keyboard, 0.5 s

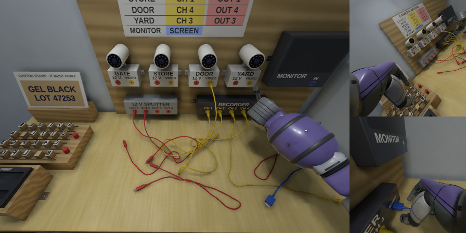R 378 431 471, 1 77 63, 100 0 -2, 24, tips 15 20 124, 15 74 123, 6 43 74, -10 40 66. L -460 292 203, 14 93 35, -35 38 -86, 17, tips 15 -24 124, 16 -69 125, 6 -43 74, -10 -40 66. Base. Head 0 43. Camera 514, 0 68 74, 100 0 0

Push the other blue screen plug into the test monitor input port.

R> a3 r50 s64 q4 l2 x6 thumb 0 1 0 index 0 -4 2 L> x1
